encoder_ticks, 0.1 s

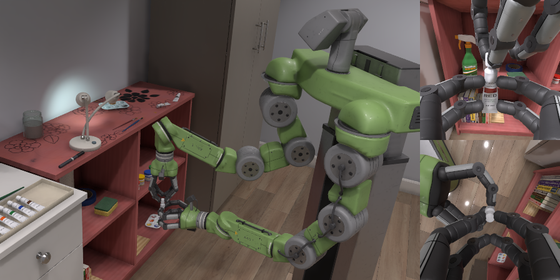R joints 21 -32 85 62 112 157 113, 411 -324 680, -2 1 -100, 93 -37 -2, 8, tips 18 -12 146, 18 12 146, -18 6 145, -18 -6 145. L joints -65 -3 21 64 79 25 1, 422 -311 623, 72 -68 -11, -68 -73 0, 12, tips 18 14 130, 18 -13 130, -18 -16 130, -18 17 130. Torso joints 464. Camera 832 1010 1534, -36 -84 -41, -93 36 9
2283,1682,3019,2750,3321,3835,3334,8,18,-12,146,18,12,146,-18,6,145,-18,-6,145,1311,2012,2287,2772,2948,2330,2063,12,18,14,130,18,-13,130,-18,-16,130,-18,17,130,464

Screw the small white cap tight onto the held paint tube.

2281,1676,3017,2762,3314,3841,3460,0,18,-2,142,18,-3,140,-18,-6,140,-18,7,139,1312,2011,2288,2772,2950,2330,2061,0,18,12,129,18,-8,128,-18,-8,126,-18,7,125,464
